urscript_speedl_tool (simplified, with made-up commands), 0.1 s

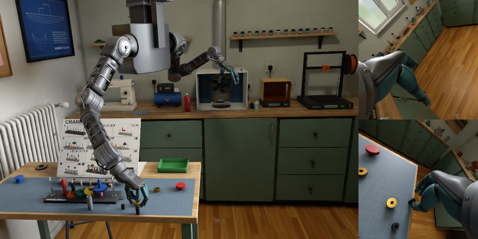R -191 605 981, -1 100 0, 94 1 -34, 30, tips 15 24 124, 24 70 125, 6 69 125, -10 40 66. L 304 306 1900, 0 100 0, -81 0 58, 96, tips 15 12 123, 21 -106 124, 4 -106 125, -13 -107 122. Base. Camera 660, -1 28 96, 100 5 0

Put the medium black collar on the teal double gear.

right: speedl(in_tool([0.003, -0.007, 0.079, 0.00, 0.00, 0.00]), a=5)
right: rq_move(175)
right: set_thumb([0.000, 0.000, 0.000])
right: set_index([0.000, 0.000, 0.000])
right: set_middle([0.000, 0.000, 0.000])
right: set_ring([0.000, 0.000, 0.000])
left: speedl(in_tool([0.000, 0.000, 0.000, 0.00, 0.00, 0.00]), a=5)
left: rq_move(0)
left: set_thumb([0.000, 0.000, 0.000])
left: set_index([0.000, 0.000, 0.000])
left: set_middle([0.000, 0.000, 0.000])
left: set_ring([0.000, 0.000, 0.000])
set_base([0.000, 0.000, 0.00])
